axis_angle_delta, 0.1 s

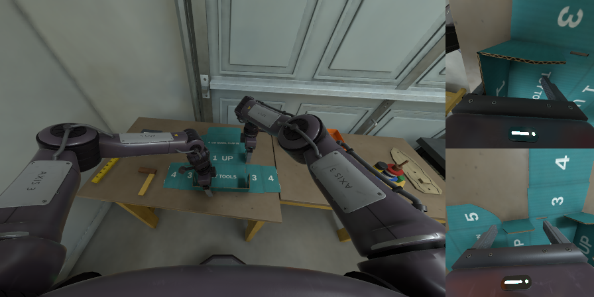R 625 -129 65, -10 1 -99, -99 5 10, 100. L 468 58 18, -4 -18 -98, 100 1 -5, 96. Base. Head 0 49. Camera 129 1 662, 66 0 -75, 0 -100 0

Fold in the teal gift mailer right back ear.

right position: -0.5 0.0 -1.8
left position: -0.3 0.2 -1.5; rotation: 0.00 1.00 -0.09 3.2; gripper: 9.6
head: 0.1 -0.2
